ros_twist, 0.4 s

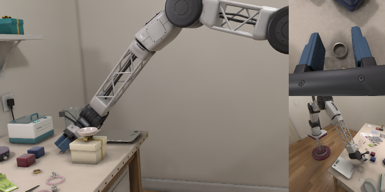R 1077 -136 33, 57 61 -56, 73 -68 0, 43. Camera 379 944 437, 28 -95 -17, -96 -27 -6

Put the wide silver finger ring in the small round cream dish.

twist: {linear: {x: 0.001, y: 0.000, z: -0.019}, angular: {x: 0.00, y: 0.00, z: 0.00}}
gripper: {position: 0.043}
